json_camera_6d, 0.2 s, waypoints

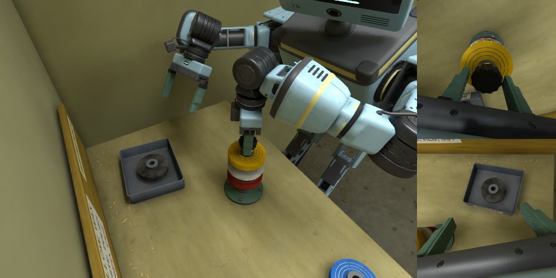R -86 -111 779, -37 89 26, -72 -45 53, 110. L 99 7 691, 2 73 68, -9 68 -73, 56. Camera 675, -3 -73 -68
{"right": {"position": [-0.086, -0.111, 0.779], "rotation": [-0.586, -0.008, -0.810, -0.723, -0.447, 0.528], "gripper": 0.110}, "left": {"position": [0.099, 0.007, 0.691], "rotation": [0.995, 0.047, -0.086, -0.095, 0.677, -0.730], "gripper": 0.056}}

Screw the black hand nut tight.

{"right": {"position": [-0.085, -0.111, 0.779], "rotation": [-0.579, -0.005, -0.815, -0.730, -0.443, 0.521], "gripper": 0.110}, "left": {"position": [0.099, 0.007, 0.692], "rotation": [0.998, -0.063, 0.032, 0.066, 0.675, -0.735], "gripper": 0.056}}
